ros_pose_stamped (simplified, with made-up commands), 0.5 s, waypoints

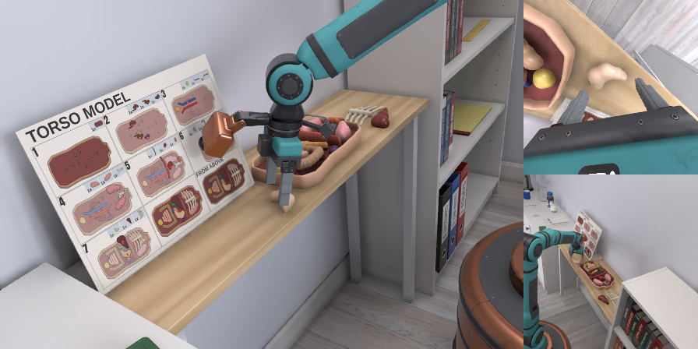R 677 199 793, 19 10 -98, -50 87 -1, 84. Camera 411 1032 1292, 29 -83 -47, -96 -26 -13
pose: {position: {x: 0.6766, y: 0.1993, z: 0.7927}, orientation: {x: -0.256, y: 0.961, z: 0.024, w: 0.105}}
gripper: {position: 0.0843}

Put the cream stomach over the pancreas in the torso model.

pose: {position: {x: 0.6772, y: 0.1974, z: 0.7827}, orientation: {x: -0.255, y: 0.961, z: 0.025, w: 0.105}}
gripper: {position: 0.0773}
